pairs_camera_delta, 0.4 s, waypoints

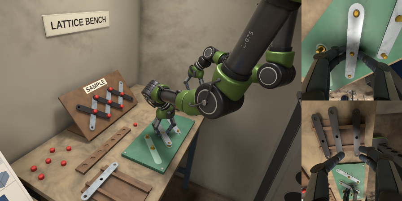R 250 -58 1180, -4 88 47, 90 24 -37, 34, tips 0 -26 145, 12 25 146, -12 25 146. L 60 154 972, -7 89 46, 95 -7 29, 23, tips 0 21 145, 12 -19 147, -12 -19 147. Base. Camera 613, 5 -88 -47

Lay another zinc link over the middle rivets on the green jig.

R: position x=+0 y=+0 z=+0 rotation rx=+0.0 ry=-0.4 rz=+0.0 grip=-1 thumb thumb_x=+0 thumb_y=+0 thumb_z=+0 index index_x=+0 index_y=+0 index_z=+0 middle middle_x=+0 middle_y=+0 middle_z=+0 | L: position x=+0 y=-4 z=-2 rotation rx=+0.2 ry=-0.8 rz=+0.0 grip=+7 thumb thumb_x=+0 thumb_y=+4 thumb_z=+0 index index_x=+0 index_y=-4 index_z=+0 middle middle_x=+0 middle_y=-4 middle_z=+0 | base forward=+0 left=+1 turn_left=+0.0
